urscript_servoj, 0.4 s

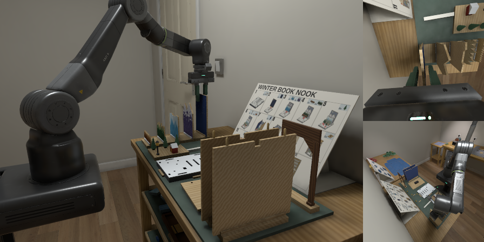R joints -29 52 52 0 76 120, 657 258 192, 0 0 -100, -100 2 0, 26. Torso joints 483. Base. Camera 143 -770 377, 36 90 -24, 92 -38 -3
servoj([-0.5091, 0.9013, 0.9051, -0.0045, 1.3316, 2.0962])
rq_move(195)
set_torso([0.483])
set_base([0.000, 0.000, 0.0000])

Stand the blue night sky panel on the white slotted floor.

servoj([-0.5065, 0.9029, 0.9007, 0.0041, 1.3348, 2.0917])
rq_move(255)
set_base([0.000, 0.000, -0.0004])
